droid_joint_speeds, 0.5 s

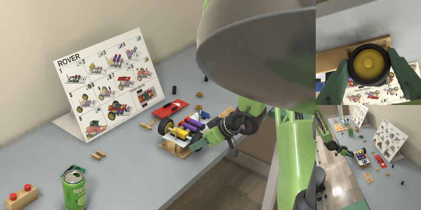R joints 15 37 132 121 35 -165, 763 -62 852, 56 36 -75, -54 84 0, 63. Torso joints 570. Base. Camera -384 533 1794, 79 -31 -53, -34 -94 4

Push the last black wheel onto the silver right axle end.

[-0.02, 0.01, -0.03, 0.00, -0.01, 0.02, 0.49, 0.000, 0.000, 0.000, 0.000]
